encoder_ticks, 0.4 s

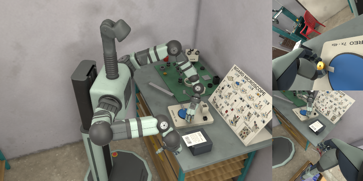R joints 162 57 27 107 63 -49 -75, 378 -307 253, -48 5 -88, 71 60 -35, 81, tips 13 -10 103, 18 89 104, 3 90 105, -11 90 102. L joints 118 11 6 90 -30 -36 -94, 476 119 42, 2 1 -100, 24 97 1, 24, tips 13 -21 104, 20 -58 105, 6 -56 106, -9 -34 55. Torso joints 705. Base. Camera 432 -1028 1209, -19 75 -64, 98 21 -4
3894,2692,2357,3260,2769,1491,1200,81,13,-10,103,18,89,104,3,90,105,-11,90,102,3391,2175,2111,3076,1703,1638,974,24,13,-21,104,20,-58,105,6,-56,106,-9,-34,55,705,0,0,2048

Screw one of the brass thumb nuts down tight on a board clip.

3894,2692,2357,3260,2769,1491,1200,81,13,-10,103,18,89,104,3,89,105,-11,90,102,3390,2174,2111,3072,1701,1630,971,19,13,-23,104,20,-52,105,5,-53,105,-9,-34,55,705,0,0,2048
